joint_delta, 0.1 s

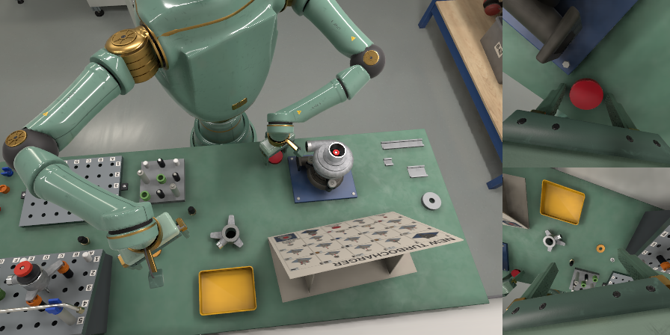R joints 107 69 -90 95 138 -123 70, 462 -421 285, 0 0 -100, 0 -100 0, 110. L joints 83 14 -115 109 91 -82 127, 324 26 13, 0 0 -100, 1 -100 0, 72. Torso joints 357. Base. Camera 683 -344 1014, -33 25 -91, 58 81 1

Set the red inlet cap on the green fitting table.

L501500500501500499501500 B500500500
